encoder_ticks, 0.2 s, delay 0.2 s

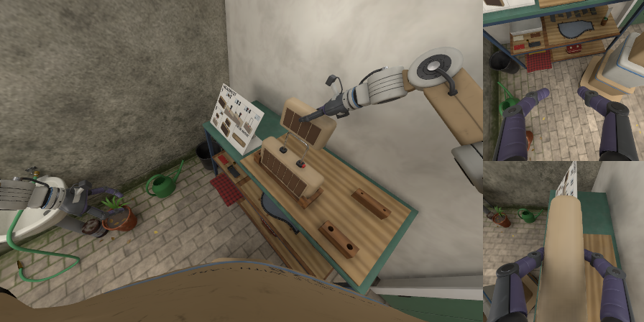R joints 71 35 -47 72 -72 -16 161, 595 -226 1219, 52 42 -75, 63 -77 0, 50, tips 0 -33 145, 0 34 146. L joints -7 83 -21 93 -44 21 124, 313 453 1036, 29 -50 -82, -87 -50 0, 45, tips 0 31 146, 0 -31 146. Torso joints 725. Base. Head 2 52. Camera 91 5 1587, 61 2 -79, 3 -100 0
2853,2446,1516,2871,1227,1861,3885,50,0,-33,145,0,34,146,1974,2992,1809,3102,1552,2291,3454,45,0,31,146,0,-31,146,725,0,0,2048,2070,2640

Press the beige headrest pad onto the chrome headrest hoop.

2850,2447,1517,2875,1231,1859,3887,35,0,-2,134,0,-11,127,1975,2991,1809,3101,1551,2292,3453,46,0,31,145,0,-31,146,725,0,0,2048,2068,2638
